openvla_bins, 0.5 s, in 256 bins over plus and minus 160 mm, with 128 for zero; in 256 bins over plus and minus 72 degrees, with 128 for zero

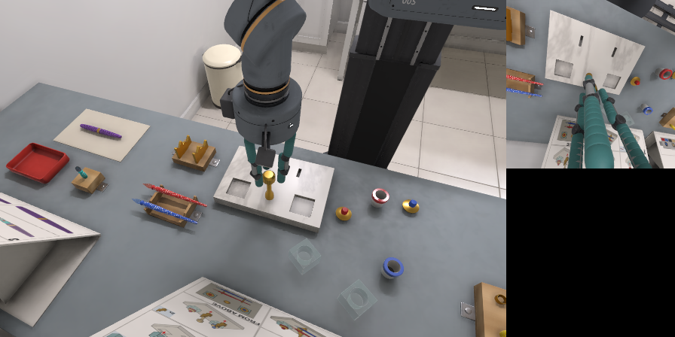R 31 9 566, 6 59 80, 77 -54 34, 35. Camera 571, -6 -60 -80

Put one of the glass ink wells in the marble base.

127 118 114 128 128 128 69
